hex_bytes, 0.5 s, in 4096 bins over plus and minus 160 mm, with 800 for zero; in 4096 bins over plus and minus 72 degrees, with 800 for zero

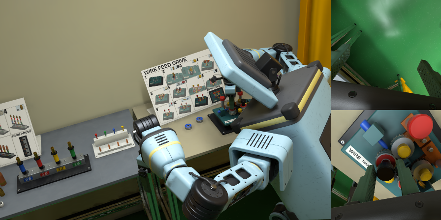R 185 1007 1523, 1 100 -1, 21 1 98, 33. L -152 869 925, 0 100 0, -53 0 -85, 110. Base. Camera 1118, -8 54 83, 99 14 0

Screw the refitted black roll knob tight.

7FE7FE7FA80180317BB24800800800800800800000800800800
